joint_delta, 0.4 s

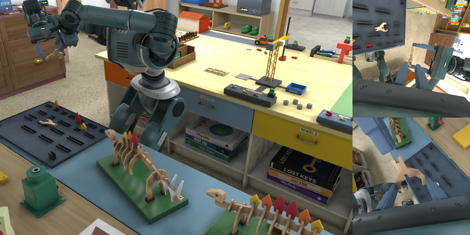R joints 96 35 -70 105 -67 77 -5, 410 -10 304, -2 59 -80, 98 -15 -14, 69. L joints 135 46 -113 105 -29 58 46, 409 63 364, 1 -71 -70, 0 -70 71, 19. Torso joints 309. Base. Camera 906 1267 745, -59 -64 -49, -75 67 3

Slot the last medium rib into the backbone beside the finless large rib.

R500500500500500500500490 L482480496516488459507500 B500500500
